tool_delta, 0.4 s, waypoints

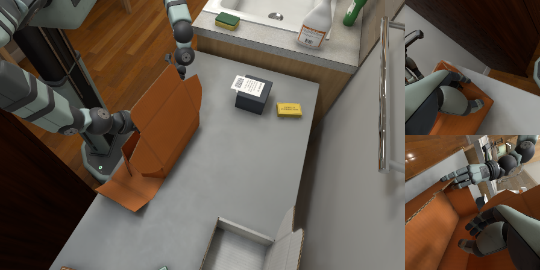R -153 660 434, 37 93 -9, 56 -14 81, 18, tips 13 24 105, 17 54 105, 3 54 105, -10 54 102. L -143 728 605, -6 100 -6, 67 8 74, 30, tips 13 -33 104, 14 -92 103, 3 -60 107, -12 -55 103. Base. Camera 773, 0 84 54, 100 0 0

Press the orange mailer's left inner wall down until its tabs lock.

R508582504492506511499t500500500i500500500m500500500r500499500 L500500503499500500486t500494498i498501500m501502500r500503499
